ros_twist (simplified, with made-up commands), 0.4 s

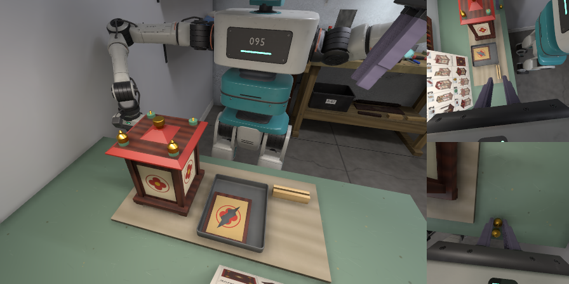R 379 -371 19, 0 0 -100, 11 -99 0, 25. L 374 258 409, 3 -31 -95, -99 -11 0, 28. Base. Camera 840 122 552, -73 -28 -62, -37 93 1

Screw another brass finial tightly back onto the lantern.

right_twist: {linear: {x: 0.002, y: 0.011, z: 0.185}, angular: {x: 0.00, y: 0.00, z: 0.04}}
right_gripper: {position: 0.019}
left_twist: {linear: {x: 0.000, y: 0.000, z: 0.000}, angular: {x: 0.00, y: 0.00, z: 0.00}}
left_gripper: {position: 0.028}
cmd_vel: {linear: {x: 0.000, y: 0.000}, angular: {z: 0.000}}
